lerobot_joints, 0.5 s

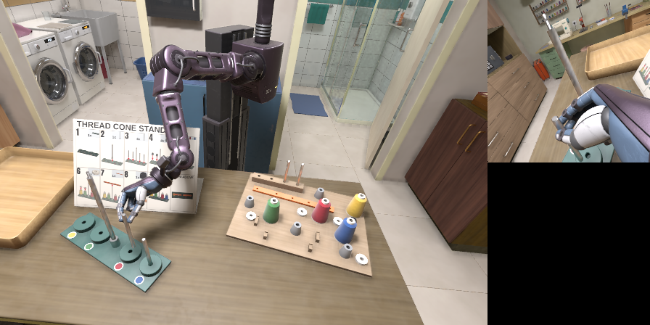R joints 29 110 -86 92 31 -58 -145, 143 -744 1004, 43 -77 -47, -90 -42 -13, 4, tips 13 30 105, 20 47 106, 6 47 105, -8 35 49, -18 34 45. Torso joints 701. Base. Camera 584 -936 1516, -41 67 -61, 82 57 7
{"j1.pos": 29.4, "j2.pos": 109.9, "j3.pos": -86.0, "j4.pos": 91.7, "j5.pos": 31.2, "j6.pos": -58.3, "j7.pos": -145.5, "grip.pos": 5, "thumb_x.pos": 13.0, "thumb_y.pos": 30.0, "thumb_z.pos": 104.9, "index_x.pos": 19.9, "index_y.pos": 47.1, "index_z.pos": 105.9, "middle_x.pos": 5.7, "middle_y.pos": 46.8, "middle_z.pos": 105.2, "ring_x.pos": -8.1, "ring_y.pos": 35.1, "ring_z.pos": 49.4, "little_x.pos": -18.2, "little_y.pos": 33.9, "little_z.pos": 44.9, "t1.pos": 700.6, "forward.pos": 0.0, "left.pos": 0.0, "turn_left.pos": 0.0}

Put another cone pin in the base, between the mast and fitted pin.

{"j1.pos": 29.1, "j2.pos": 106.4, "j3.pos": -87.1, "j4.pos": 86.9, "j5.pos": 33.8, "j6.pos": -58.8, "j7.pos": -144.6, "grip.pos": 0, "thumb_x.pos": 14.0, "thumb_y.pos": 37.0, "thumb_z.pos": 102.9, "index_x.pos": 19.0, "index_y.pos": 42.1, "index_z.pos": 103.9, "middle_x.pos": 5.5, "middle_y.pos": 45.1, "middle_z.pos": 104.1, "ring_x.pos": -8.2, "ring_y.pos": 35.1, "ring_z.pos": 49.4, "little_x.pos": -17.4, "little_y.pos": 34.7, "little_z.pos": 44.7, "t1.pos": 700.7, "forward.pos": 0.0, "left.pos": 0.0, "turn_left.pos": 0.0}
